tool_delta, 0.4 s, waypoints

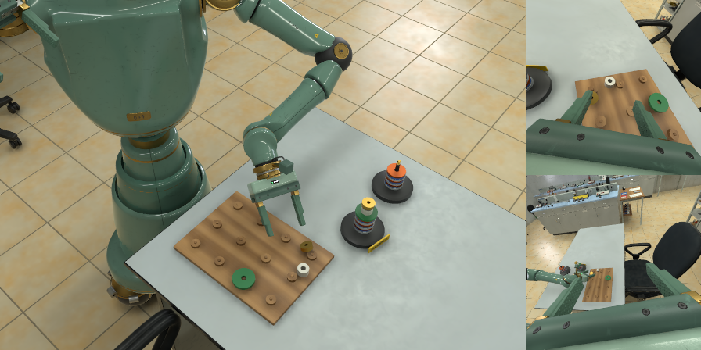R -394 525 738, 74 48 -46, -51 -4 -86, 110. L 53 1011 750, 29 64 -71, -92 0 -38, 71. Base. Camera 1106, 0 74 67, 100 0 0

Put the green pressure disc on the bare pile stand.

R500500500 L515621536475500521500 B500500500
